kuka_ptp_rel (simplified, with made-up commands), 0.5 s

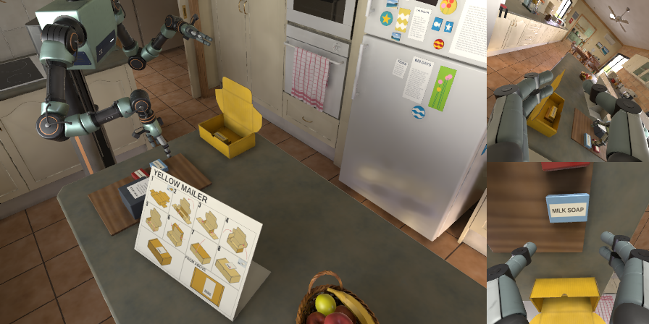R joints -10 42 121 46 -94 -112, 389 -339 106, 12 10 -99, -68 74 -1, 92, tips 0 -55 146, 12 54 147, -12 54 147. L joints 5 16 131 57 -56 102, 539 113 392, 72 -68 -11, -50 -63 60, 42, tips 0 30 145, 12 -29 147, -12 -29 146. Torso joints 878. Base. Camera 817 -1467 942, -7 78 -63, 100 5 -4

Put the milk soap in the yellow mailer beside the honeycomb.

R: PTP_REL {A1 -8.85, A2 14.03, A3 2.18, A4 8.23, A5 12.95, A6 5.59}
R: GRIP(92.2)
L: PTP_REL {A1 0.03, A2 -0.16, A3 0.02, A4 -0.12, A5 -0.13, A6 -0.03}
